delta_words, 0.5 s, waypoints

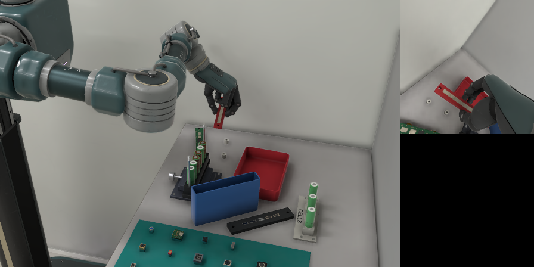R 58 622 1094, 1 100 0, 99 -1 -15, 16, tips 15 32 124, 23 63 125, 7 63 125, -10 42 56, -22 42 51. Base. Camera 1568, 0 54 84, 100 0 0

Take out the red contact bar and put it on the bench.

R right 14 down 102 away 29 ccw 1 close 15t501514496i500494498m500492497r500500501l500500500 B500500500
